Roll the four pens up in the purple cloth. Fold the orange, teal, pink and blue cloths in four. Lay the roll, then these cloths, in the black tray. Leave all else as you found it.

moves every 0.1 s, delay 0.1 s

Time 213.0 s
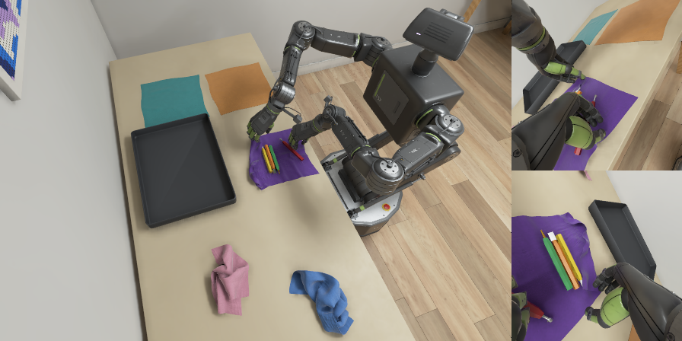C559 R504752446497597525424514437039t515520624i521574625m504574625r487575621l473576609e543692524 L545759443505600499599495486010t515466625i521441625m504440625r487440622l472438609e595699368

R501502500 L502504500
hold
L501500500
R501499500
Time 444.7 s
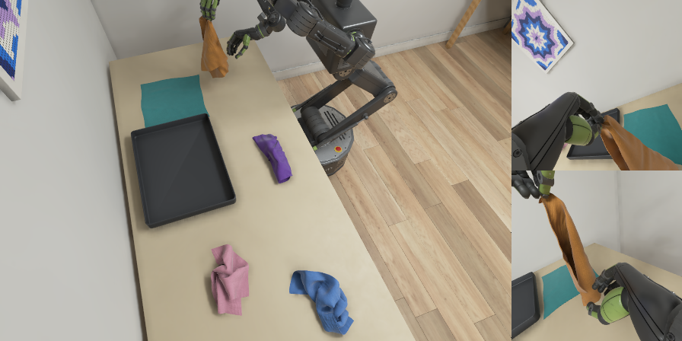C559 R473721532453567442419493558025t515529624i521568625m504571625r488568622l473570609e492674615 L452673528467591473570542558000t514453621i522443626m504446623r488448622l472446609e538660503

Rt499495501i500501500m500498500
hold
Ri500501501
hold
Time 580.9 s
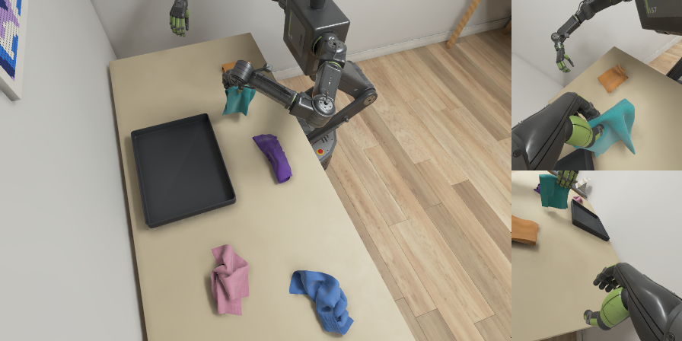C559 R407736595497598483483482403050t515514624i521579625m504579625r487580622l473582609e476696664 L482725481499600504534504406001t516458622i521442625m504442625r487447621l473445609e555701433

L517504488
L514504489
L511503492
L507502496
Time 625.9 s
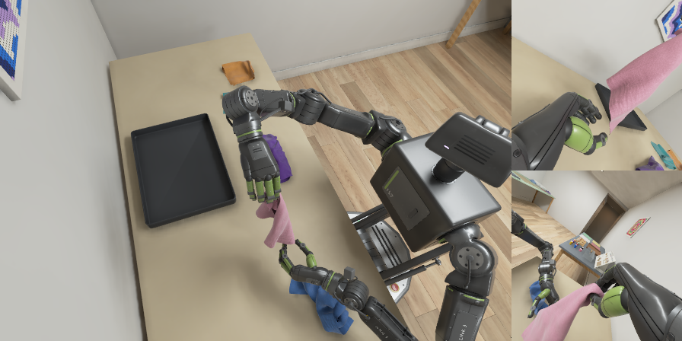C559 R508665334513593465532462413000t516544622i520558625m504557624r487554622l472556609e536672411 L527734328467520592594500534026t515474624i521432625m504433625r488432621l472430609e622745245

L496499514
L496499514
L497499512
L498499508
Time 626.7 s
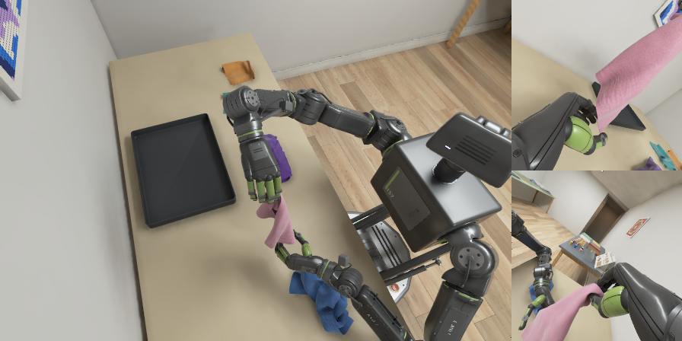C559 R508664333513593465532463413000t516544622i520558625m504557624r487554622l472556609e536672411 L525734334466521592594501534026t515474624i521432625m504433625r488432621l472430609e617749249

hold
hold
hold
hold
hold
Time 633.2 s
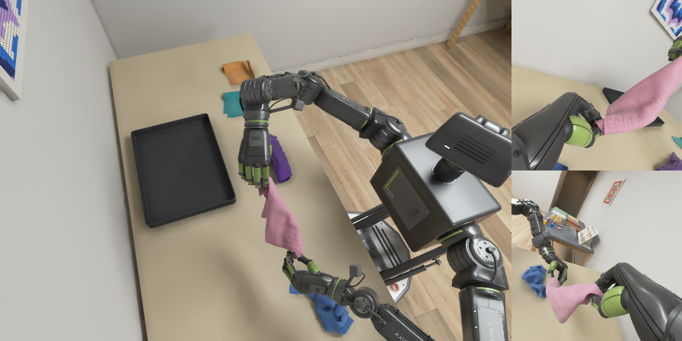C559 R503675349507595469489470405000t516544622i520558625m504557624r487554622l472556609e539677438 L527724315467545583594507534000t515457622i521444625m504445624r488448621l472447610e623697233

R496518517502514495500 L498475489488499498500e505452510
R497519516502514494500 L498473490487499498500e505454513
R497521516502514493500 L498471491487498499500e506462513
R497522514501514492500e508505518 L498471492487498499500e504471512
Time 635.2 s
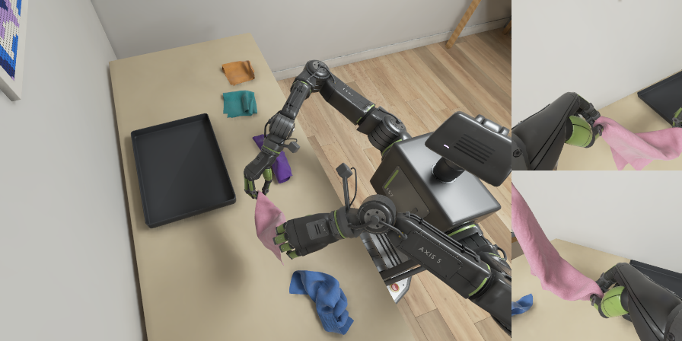C559 R503717359515585449410491458000t516544622i520558625m504557624r487554622l472556609e550690464 L517676313468593516591526533000t515457622i521444625m504445624r488448621l472447610e617644267

hold
hold
hold
R502498499 L502499499
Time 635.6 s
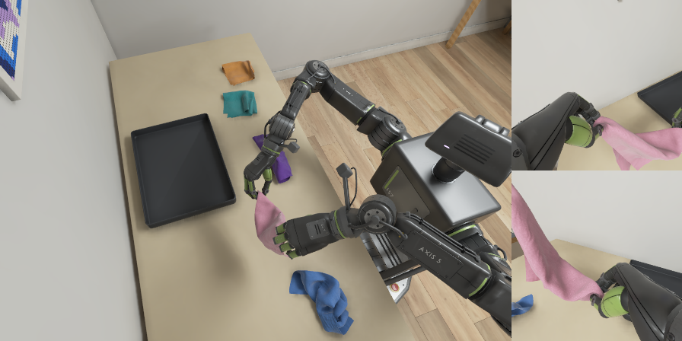C559 R503717359516584449410491458000t516544622i520558625m504557624r487554622l472556609e550690464 L517676313467593516591526533000t515457622i521444625m504445624r488448621l472447610e617644267

L502499498
R502499499
R502499499
hold
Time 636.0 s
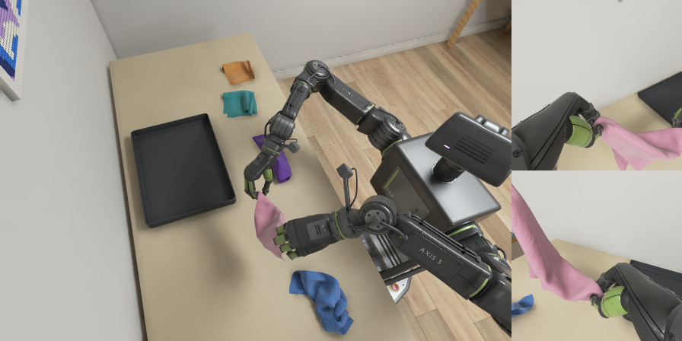C559 R503717359515585449410491458000t516544622i520558625m504557624r487554622l472556609e550689464 L517676313467593516591526533000t515457622i521444625m504445624r488448621l472447610e617644267

hold
Rt501509497
Rt500505498i500494498m500499499r500501500l500502500
Rt500496501i501499499m500501500r500505500l500505500
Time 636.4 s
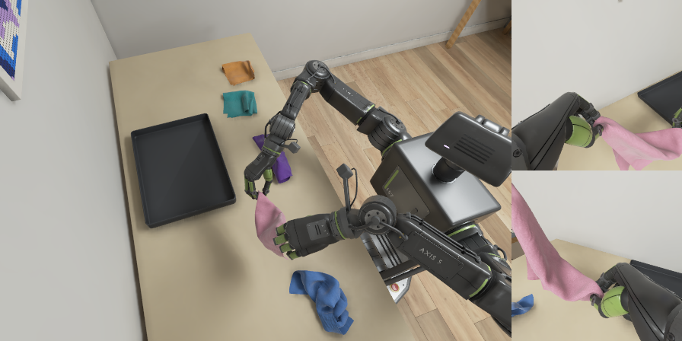C559 R503717359515585449410491458000t516544622i520558625m504557624r487554622l472556609e549689464 L517676313467593516591526533000t515457622i521444625m504445624r488448621l472447610e617644267

Rt499490502i501502500m500503501r500507500l500506500
Rt499489502i500503500m500503501r500506500l500506500
Rt499491502i500503501
Rt500492501i500505500m500505500r500505500l500506500
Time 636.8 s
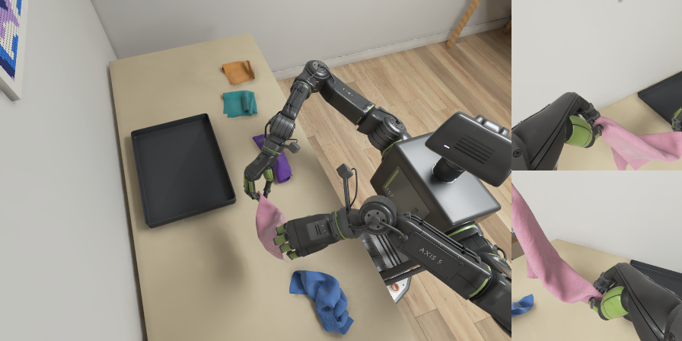C559 R503717359516585449410491458008t515536623i521559625m504560625r487560622l473562609e549689464 L517676313467593516591526533000t515457622i521444625m504445624r488448621l472447610e617644267

R501499502t500491500i500508500m500509500r500509500l500509500
R500500505499501499500t500496500i500504500m500505500r500505500l500504500 L501498500
R500501509497502499500t500494500i500507500m500506500r500506500l500506500 L501496501
R500502512496503499500t500495500m500504500r500504500l500504500 L500495503
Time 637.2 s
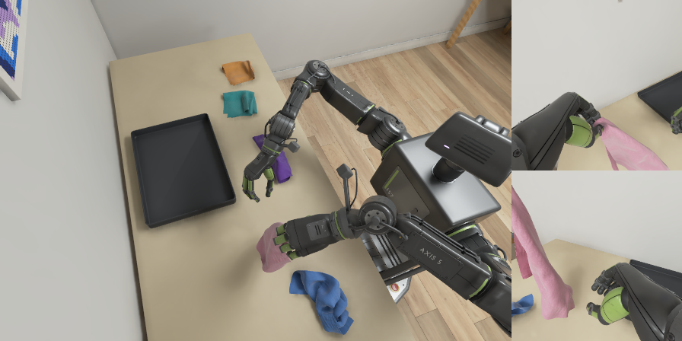C559 R503717360516584448409492459025t515527624i521566625m504567625r487568622l473570609e550690465 L517676313467593516591526533000t515457622i521444625m504445624r488448621l472447610e617644267

R501503514495504498500i500504500 L500494504
R501505514495505497500t500498500 L500494504
R501506513495505497500 L500494505
R502507512494506498500t500502500i500499500m500498500r500499500l500498500 L499494506
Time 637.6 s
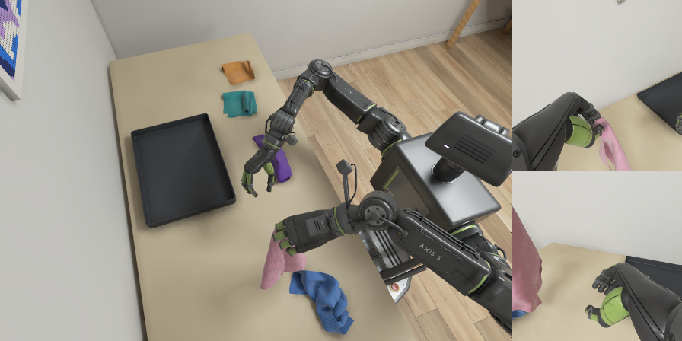C559 R502719366515579441406492466033t515523624i521571625m504571625r487571622l473574609e556695471 L516674315467593516591526533000t515457622i521444625m504445624r488448621l472447610e616643269

R503508512493507497500t501505500m500499500 L499494506
R504509512494507497500t500502500i500498500m500498500r500497500l500498500 L499494506
R504508509495506498500t500504499r500498500 L499495505
R504506506496505498500t500499500l500499500 L500496503
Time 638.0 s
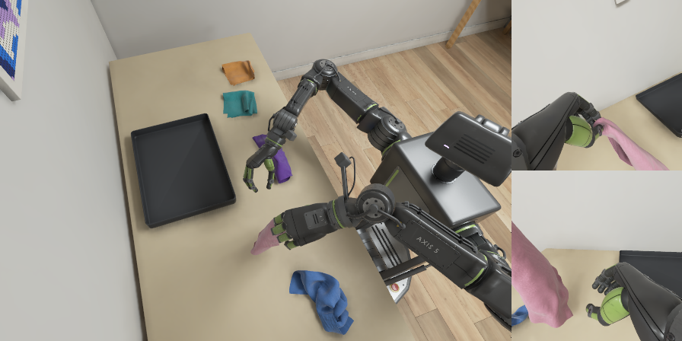C559 R503723371511573432403492476029t515526624i521569625m504569625r487570622l473572609e561698476 L515671318467593516591526533000t515457622i521444625m504445624r488448621l472447610e614643271

R503502502498503499500t500504500i500499500 L501497501
Rt501508498i500496499m500498499 L501498500
R501499499t501512497i500495499m500497499
Rt500496501i500501501m500500501
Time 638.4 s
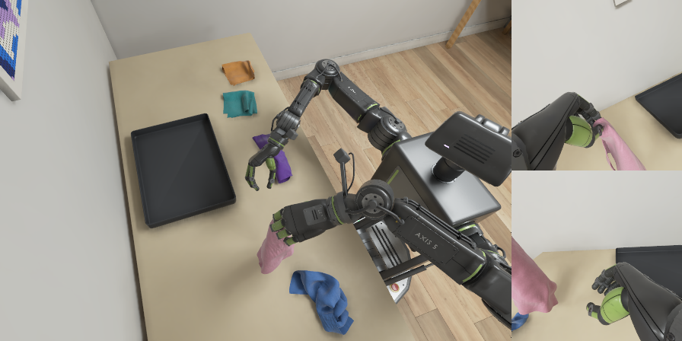C559 R504724372510570430402493480024t515529624i521568625m504569625r487569622l473571609e562699477 L515671319467593516591526533000t515457622i521444625m504445624r488448621l472447610e614643271

Rm500501501
Ri500503501
hold
hold
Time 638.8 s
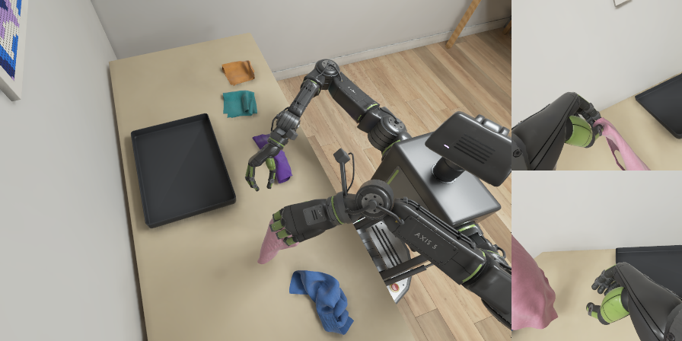C559 R504725372510570430402493479027t515527624i521568626m504568625r487569622l473571609e562699477 L515671319467593516591526533000t515457622i521444625m504445624r488448621l472447610e614643271

hold
hold
hold
hold
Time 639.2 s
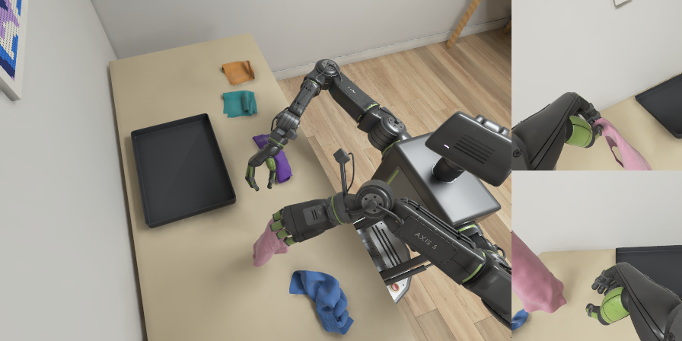C559 R504725372510570430402493479028t515526625i521568626m504568625r487569622l473571609e562699477 L515671319467593516591526533000t515457622i521444625m504445624r488448621l472447610e614643271

hold
hold
hold
hold
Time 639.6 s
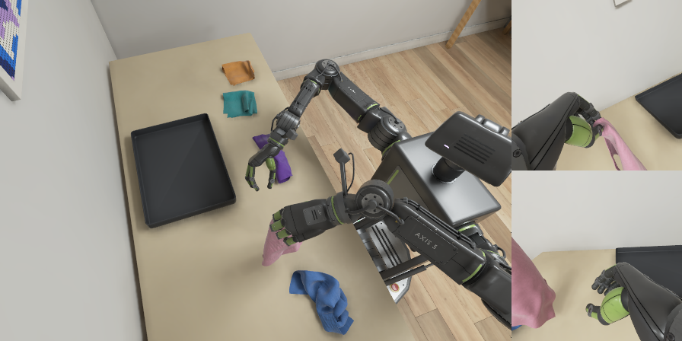C559 R504725372510570430402493479028t515526625i521568626m504568625r487569622l473571609e562699477 L515671319467593516591526533000t515457622i521444625m504445624r488448621l472447610e614643271

hold
hold
hold
hold
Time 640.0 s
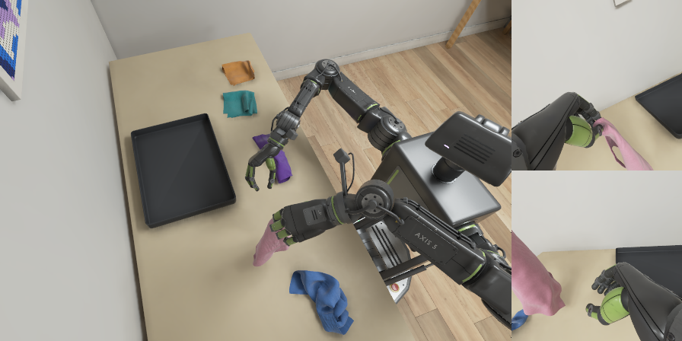C559 R504725372510570430402493479028t515526625i521568626m504568625r487569622l473571609e562699477 L515671319467593516591526533000t515457622i521444625m504445624r488448621l472447610e614643271

hold
hold
hold
hold
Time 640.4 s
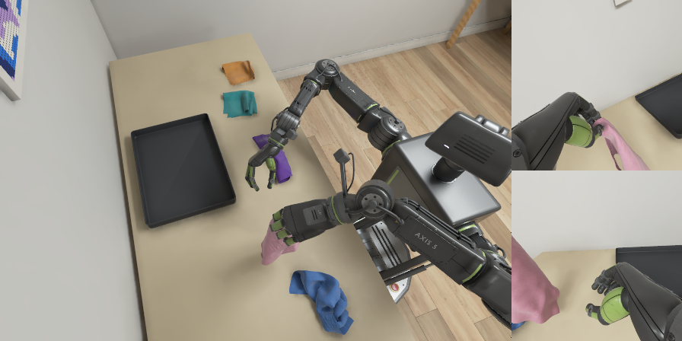C559 R504725372510570430402493479028t515526625i521568626m504568625r487569622l473571609e562699477 L515671319467593516591526533000t515457622i521444625m504445624r488448621l472447610e614643271

hold
hold
hold
hold
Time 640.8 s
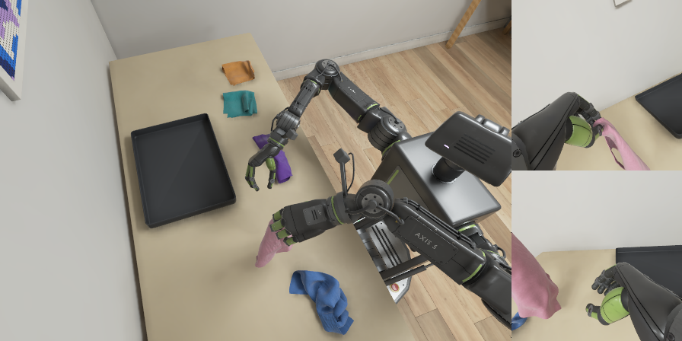C559 R504725372510570430402493479028t515526625i521568626m504568625r487569622l473571609e562699477 L515671319467593516591526533000t515457622i521444625m504445624r488448621l472447610e614643271

hold
hold
hold
hold
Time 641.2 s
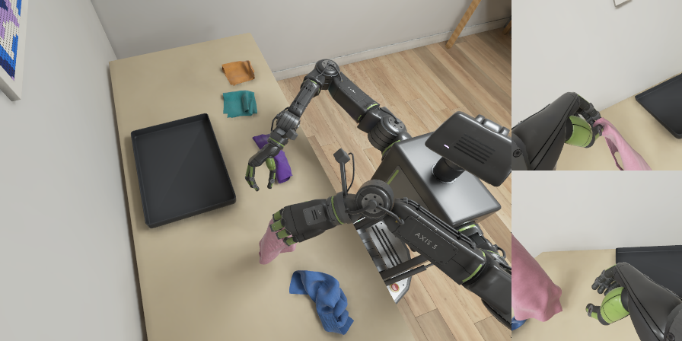C559 R504725372510570430402493479028t515526625i521568626m504568625r487569622l473571609e562699477 L515671319467593516591526533000t515457622i521444625m504445624r488448621l472447610e614643271

hold
hold
hold
hold
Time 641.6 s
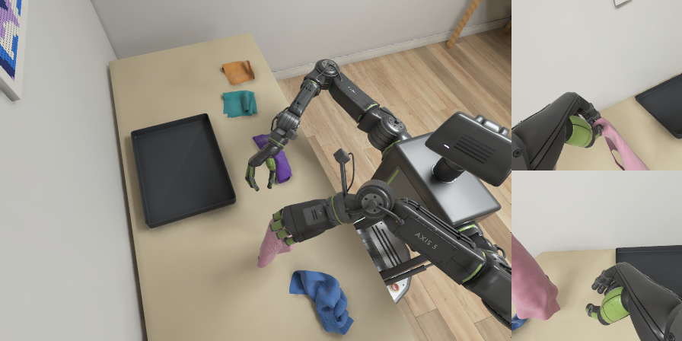C559 R504725372510570430402493479028t515526625i521568626m504568625r487569622l473571609e562699477 L515671319467593516591526533000t515457622i521444625m504445624r488448621l472447610e614643271

hold
hold
hold
hold
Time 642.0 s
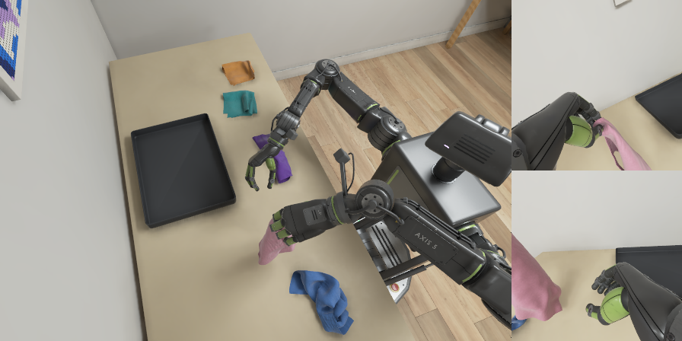C559 R504725372510570430402493479028t515526625i521568626m504568625r487569622l473571609e562699477 L515671319467593516591526533000t515457622i521444625m504445624r488448621l472447610e614643271

hold
hold
hold
hold
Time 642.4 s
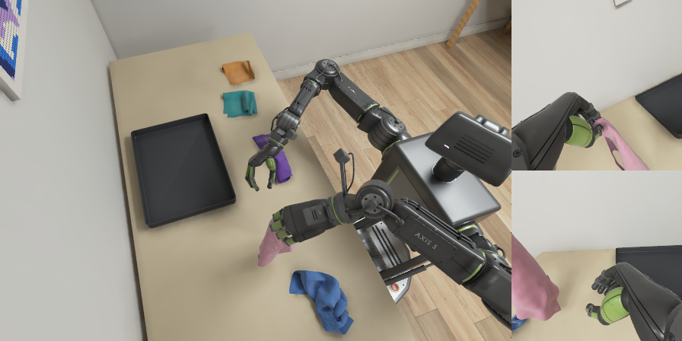C559 R504725372510570430402493479028t515526625i521568626m504568625r487569622l473571609e562699477 L515671319467593516591526533000t515457622i521444625m504445624r488448621l472447610e614643271

hold
hold
hold
hold
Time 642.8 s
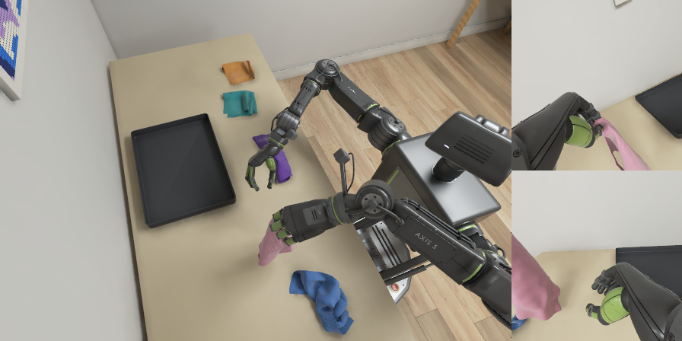C559 R504725372510570430402493479028t515526625i521568626m504568625r487569622l473571609e562699477 L515671319467593516591526533000t515457622i521444625m504445624r488448621l472447610e614643271

hold
hold
hold
hold
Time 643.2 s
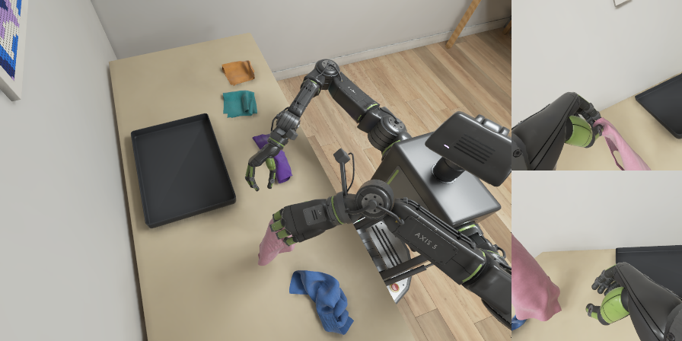C559 R504725372510570430402493479028t515526625i521568626m504568625r487569622l473571609e562699477 L515671319467593516591526533000t515457622i521444625m504445624r488448621l472447610e614643271

hold
hold
hold
hold
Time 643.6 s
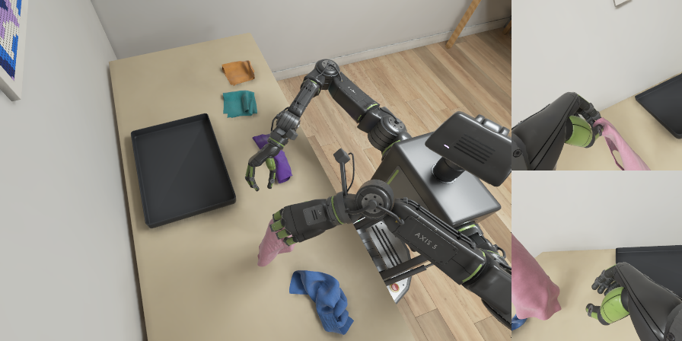C559 R504725372510570430402493479028t515526625i521568626m504568625r487569622l473571609e562699477 L515671319467593516591526533000t515457622i521444625m504445624r488448621l472447610e614643271

hold
hold
R502497497500501500500 L500498498500497500500
R504495493499502500500e498495498 L499497497500494501500
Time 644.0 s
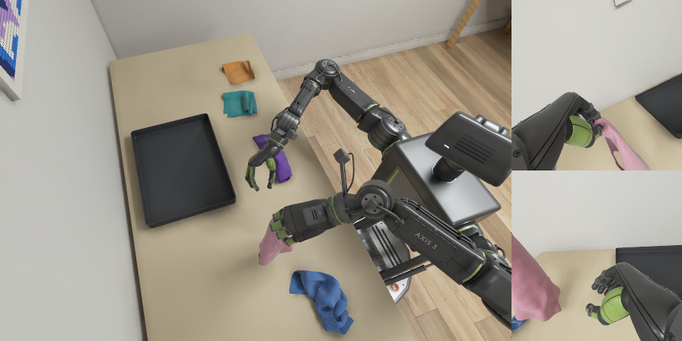C559 R504725372510570430402493479028t515526625i521568626m504568625r487569622l473571609e562699477 L515671319467593516591526533000t515457622i521444625m504445624r488448621l472447610e614643271

R505493489499504500500 L498495495499492502500
R506492486499505500500i500499500m500499500r500499500l500499500 L498494494499490502500
R507492485499505500500 L497494494499488502500e501491517
R508492485499504500500 L497495494498488502500r500501500
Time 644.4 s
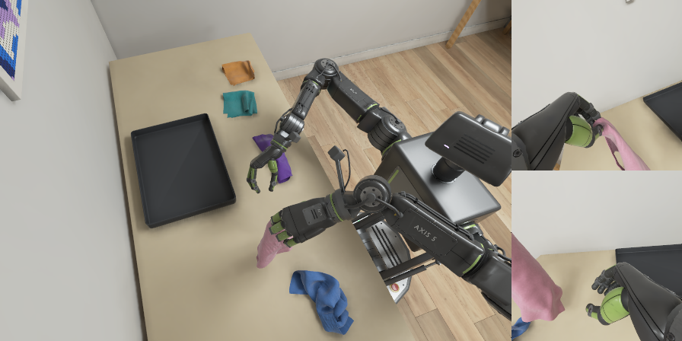C559 R505722368506569428401493485028t515526625i521568626m504568625r487569622l473571609e560697476 L513669317464593511586528543000t515457622i521444625m504445624r488448621l472447610e614641275

R507492485499504500500 L497495494498488502500
R507492485499505500500t500501500 L497495494499488502500e493497513
R507493485498505500500 L496496494499488502500e489501509
R507493485498504500500 L496496493499488502500e486504508
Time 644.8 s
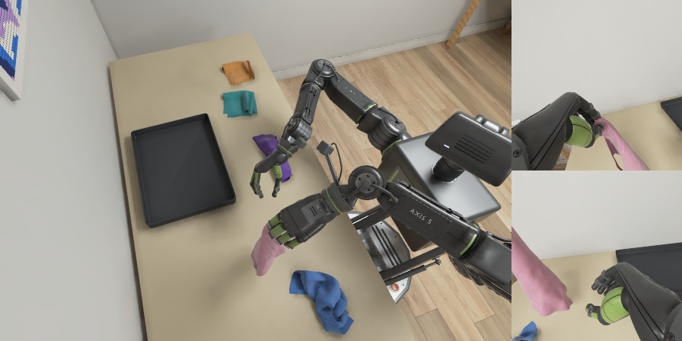C559 R508719361501568427401493493027t515526625i521567626m504567625r487568622l473570609e555694471 L511667314460591501574532559000t515457622i521444625m504446624r488449621l472447610e611638283

R506493486499504500500 L496496494498488502500e486505508
R506492486499505500500 L496497495498488501500e485504509
R506493486498505500500 L497497494499488501500e488502512
R505493485498504500500 L497497494499488502500e490501515
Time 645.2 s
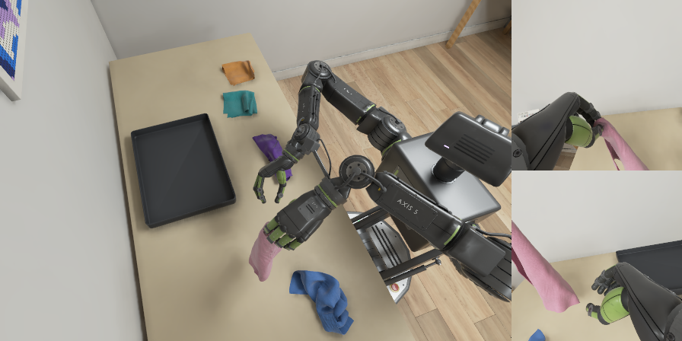C559 R509716355496566425400493499026t515526625i521567626m504567625r487568622l473570609e552693467 L509666311458590492563535569000t515457622i521444625m504446624r488449621l472447610e606639286

R504493485498504500500 L497496494498488502500e488503515
R504493485499504500500 L496496495498488501500e485506513
R504495485499504500500 L496498495498488501500
R502494485498504501500 L496498495498488501500
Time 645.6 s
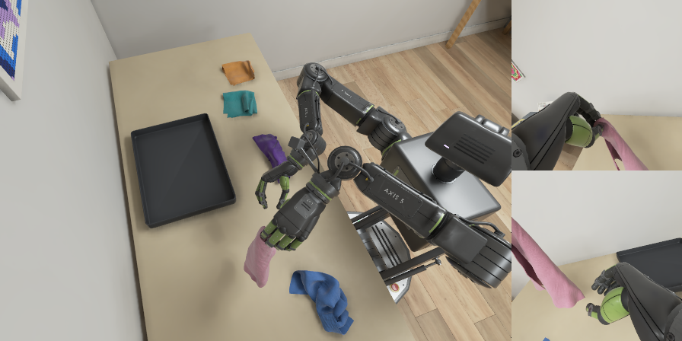C559 R511714349492564424400493505026t515526625i521567626m504567625r487568622l473570609e547690461 L507665309458589483549538578000t515457622i521444625m504446624r488449621l472447610e601641292

R502494485498504500500 L497497494498488501500
R503494485498504500500 L497498495498488501500
R502495488499504500500 L498498495498490501500e486509511
R501496491499503500500 L499498497499493501500e488509505
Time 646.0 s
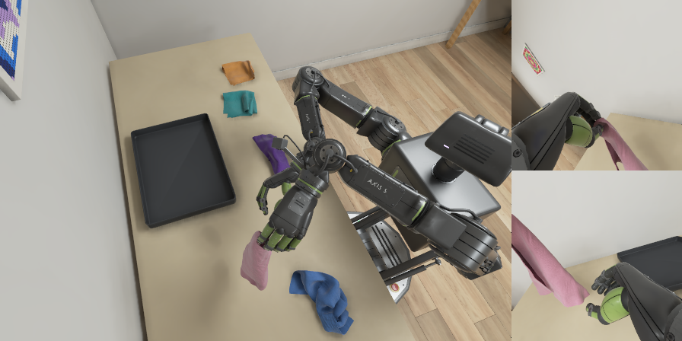C559 R511712343487562423401493512026t515526625i521567626m504567625r487568622l473570609e542688453 L505664306461588473534541585000t515457622i521444625m504446624r488449621l472447610e596643299

L500499498
L501499499
hold
hold
